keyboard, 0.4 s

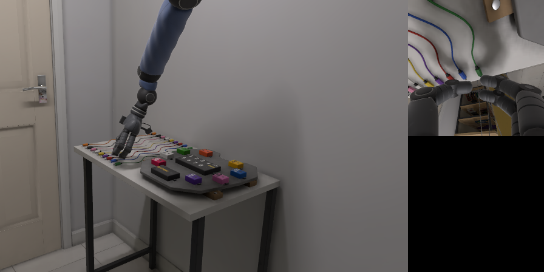R -318 474 1355, -42 89 -19, 33 -5 -94, 13, tips 0 -19 159, 15 17 160, -15 17 160. Base. Camera 1335, 2 27 96, 100 -6 0

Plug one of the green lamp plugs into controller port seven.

> a1 f8 s1
